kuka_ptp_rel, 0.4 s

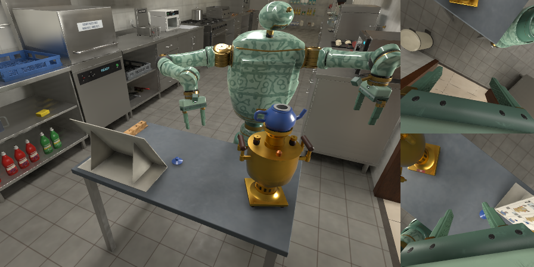R joints 79 76 -71 116 110 -90 36, 461 -349 263, 25 15 -96, 50 -87 0, 68. L joints 108 46 -84 82 143 -131 -8, 542 304 383, -1 0 -100, -100 4 1, 110. Torso joints 319. Base. Camera 1390 -265 788, -85 -6 -52, -7 100 0

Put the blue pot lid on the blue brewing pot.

R: PTP_REL {A1 -12.69, A2 6.24, A3 -4.61, A4 -3.03, A5 -14.19, A6 19.59, A7 -5.20}
